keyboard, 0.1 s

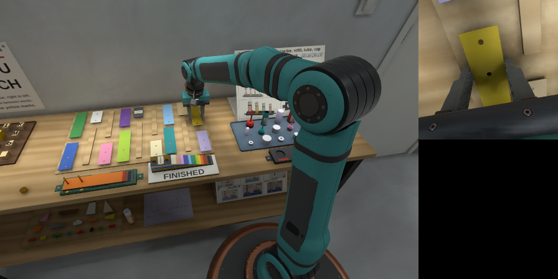R -44 640 783, 0 100 0, -98 0 -19, 44. Camera 1448, 2 71 71, 100 -2 0

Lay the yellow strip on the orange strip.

> a16 r10 s15 e4 x5
